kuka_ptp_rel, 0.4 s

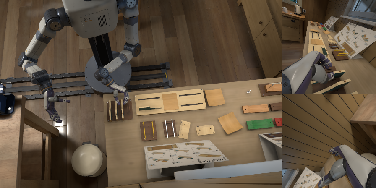R joints 13 49 5 124 -140 55 -58, 590 -317 334, 71 70 -9, 64 -69 -34, 96, tips 15 -12 123, 21 106 124, 4 106 125, -13 107 122, -28 104 102. L joints 25 -3 -54 95 -44 -99 136, 571 -6 97, 78 -19 -59, -23 -97 0, 18, tips 15 -30 124, 21 -63 125, 4 -63 125, -12 -64 122, -27 -66 109. Torso joints 703. Base. Camera 1052 -67 1528, -33 13 -94, 34 94 1

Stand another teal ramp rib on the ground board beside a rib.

R: PTP_REL {A1 0.19, A2 0.06, A3 -0.06, A4 -0.04, A5 0.08, A6 0.11, A7 0.03}
L: PTP_REL {A1 2.37, A2 1.01, A3 -2.19, A4 -2.26, A5 2.84, A6 -0.40, A7 3.00}
L: GRIP(18.4)
SET_torso({t1 -1.0})
